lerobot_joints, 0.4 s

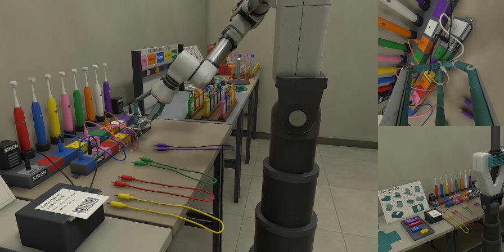R joints 68 70 -118 125 1 -54 -81, 528 -291 60, 64 -1 -76, -76 1 -64, 8, tips 0 -9 198, 10 5 199, -11 3 199. Torso joints 436. Base. Camera 45 644 391, 28 -91 -31, -96 -29 -1
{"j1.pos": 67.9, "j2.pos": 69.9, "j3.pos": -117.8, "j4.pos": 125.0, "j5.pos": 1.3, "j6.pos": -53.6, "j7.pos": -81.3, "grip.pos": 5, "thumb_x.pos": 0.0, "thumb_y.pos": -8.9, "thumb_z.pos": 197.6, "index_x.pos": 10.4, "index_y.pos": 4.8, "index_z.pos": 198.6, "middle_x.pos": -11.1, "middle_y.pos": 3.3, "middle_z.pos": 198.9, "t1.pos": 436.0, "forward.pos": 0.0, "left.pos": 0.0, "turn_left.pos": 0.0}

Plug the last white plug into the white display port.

{"j1.pos": 67.4, "j2.pos": 67.3, "j3.pos": -117.4, "j4.pos": 125.3, "j5.pos": 1.7, "j6.pos": -56.2, "j7.pos": -80.4, "grip.pos": 0, "thumb_x.pos": 0.0, "thumb_y.pos": -1.3, "thumb_z.pos": 195.1, "index_x.pos": -4.1, "index_y.pos": -2.3, "index_z.pos": 193.1, "middle_x.pos": 4.4, "middle_y.pos": -2.2, "middle_z.pos": 193.4, "t1.pos": 436.0, "forward.pos": -0.1, "left.pos": -0.1, "turn_left.pos": 0.0}
